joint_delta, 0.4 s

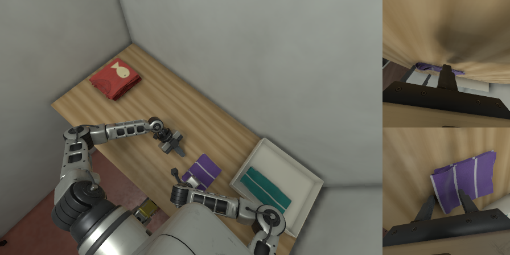R joints 72 2 -110 113 -129 92 34, 284 25 811, 30 -9 -95, 95 -9 31, 58. L joints 21 55 -46 101 -77 57 104, 367 155 805, -1 -76 -65, 100 0 0, 0. Torso joints 419. Base. Camera 224 61 1653, 31 16 -94, 63 -77 8

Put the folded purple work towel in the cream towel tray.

R500485477497462516525495 L500500500500500500500501
